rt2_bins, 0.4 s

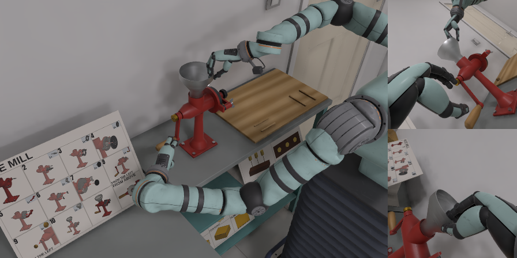R 482 273 1148, 31 25 -92, 70 59 40, 0, tips 13 30 104, 21 42 105, 7 40 105. L 410 489 991, 49 -59 -64, -42 49 -77, 42, tips 13 -12 104, 20 -66 105, 6 -67 105. Base. Camera -228 931 1779, 58 -47 -67, -63 -77 0

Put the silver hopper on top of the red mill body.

0 128 128 125 128 128 128 255 128 128 128 128 128 128 128 128 128 128 128 128 128 128 128 123 128 128 128 128 128 128 128 128 128 128 128 128
